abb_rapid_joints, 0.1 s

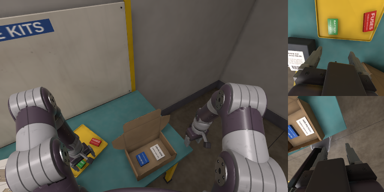R joints 11 20 39 98 1 24 -32, 401 -252 179, -1 1 -100, 34 -94 -1, 60. L joints 29 32 34 113 59 1 -38, 314 325 109, 2 0 -100, 76 -65 2, 88. Torso joints 791. Base. Camera 25 3 891, 71 1 -70, 2 -100 0
T_ROB_R: MoveAbsJ [11.0,19.9,38.7,97.6,1.1,24.5,-31.7], vmax, fine, tool0;
T_ROB_R: g_MoveTo 60.2;
T_ROB_L: MoveAbsJ [28.7,31.7,34.0,113.1,59.1,0.8,-38.1], vmax, fine, tool0;
T_ROB_L: g_MoveTo 87.8;
Set_torso [791.3];
Set_base [0.0,0.0,0.0];

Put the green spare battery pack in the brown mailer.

T_ROB_R: MoveAbsJ [11.0,19.9,38.8,97.7,1.0,24.5,-31.7], vmax, fine, tool0;
T_ROB_L: MoveAbsJ [31.6,46.9,11.7,120.8,58.7,0.0,-36.6], vmax, fine, tool0;
T_ROB_L: g_MoveTo 90.8;
Set_base [0.0,0.1,0.0];
